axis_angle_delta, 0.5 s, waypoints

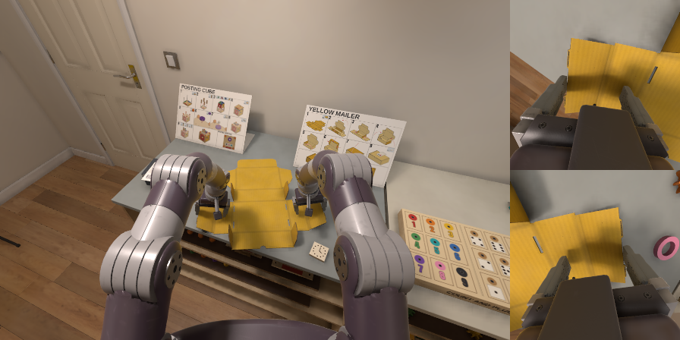R 559 -225 44, 12 -22 -97, 1 -97 22, 94. L 547 165 43, 10 24 -97, 5 -97 -23, 94. Base. Camera 24 -1 773, 72 -1 -69, -1 -100 0

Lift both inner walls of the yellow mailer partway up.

right position: 0.0 0.0 -0.5; rotation: 0.99 -0.09 0.09 3.5
left position: 0.1 0.0 -0.4; rotation: -0.99 -0.16 -0.02 3.7
base: 0.0 0.0 0.0
